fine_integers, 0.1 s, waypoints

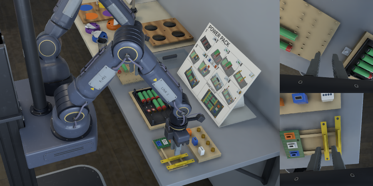R 406 -359 67, 0 0 -100, -2 -100 0, 22. L 442 167 71, 0 -1 -100, 39 -92 1, 25. Base. Camera -120 -1261 1169, 30 72 -63, 93 -37 2
40571,-35859,6684,-31401,276,-18,2150,44161,16695,7113,30722,6308,2,2520,0,0,0

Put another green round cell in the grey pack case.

40527,-35867,6661,-31400,275,-21,2150,43786,21151,7113,28670,12738,-8,2451,65,-55,-4
